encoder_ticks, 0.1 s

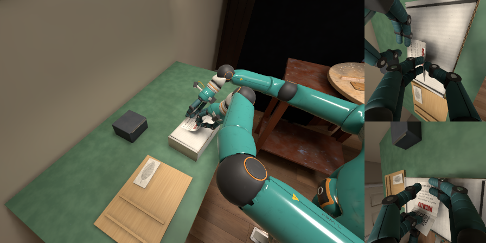R joints 95 47 -43 71 -92 66 -50, 701 -64 112, 33 60 -73, 8 -79 -61, 14, tips 0 -16 145, 12 15 147, -12 15 147. L joints 128 33 -87 84 -107 79 -94, 621 -41 116, 53 3 -84, -84 -6 -54, 0, tips 0 4 145, 12 -8 146, -12 -8 147. Torso joints 384. Base. Camera 421 409 641, 38 -57 -73, -81 -58 2
3124,2585,1558,2854,1007,2804,1474,14,0,-16,145,12,15,147,-12,15,147,3507,2427,1058,3008,826,2942,983,0,0,4,145,12,-8,146,-12,-8,147,384,0,0,2048

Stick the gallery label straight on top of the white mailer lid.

3110,2573,1549,2864,991,2782,1485,13,0,-15,145,12,14,146,-12,15,147,3493,2416,1078,2948,895,2949,911,0,0,-5,141,12,1,142,-12,2,142,384,0,0,2048
